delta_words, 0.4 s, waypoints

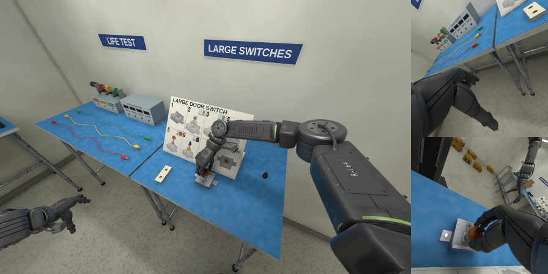R -1 504 354, 0 100 0, -77 0 -64, 27, tips 12 19 105, 21 58 106, 6 58 106, -8 34 55, -18 33 50. L -452 530 190, 0 100 -1, 17 -1 -99, 81, tips 13 10 103, 18 -89 104, 3 -90 105, -11 -90 102, -24 -88 86. Base. Head -10 40. Camera 565, 0 65 76, 100 1 0

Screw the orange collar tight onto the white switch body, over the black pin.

R right 1 down 1 cw 46 tipright 1 close 17t502518495i498490497m499492497r500500497l500500498 L right 1 tipaway 0 B500500500 E500500
